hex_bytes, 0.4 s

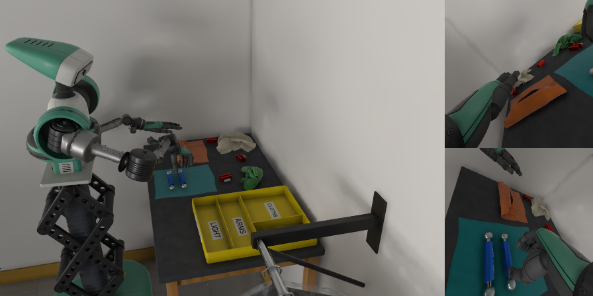R -221 988 1683, -1 100 0, 41 0 91, 45, tips 15 17 124, 21 77 125, 4 77 125, -12 77 121, -27 80 109. L -322 978 1954, 42 90 9, -89 43 -18, 28, tips 56 -104 75, 27 -143 97, 5 -150 107, -17 -145 97, -40 -123 85. Base. Camera 1069, -1 47 88, 100 3 0

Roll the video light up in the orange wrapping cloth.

800800800800800800884800800800800800800800800800800800800800800800818880A218E180C7F9B7E8138047F17FF7FE80D80081A8198008008007F37FA7EE800800800
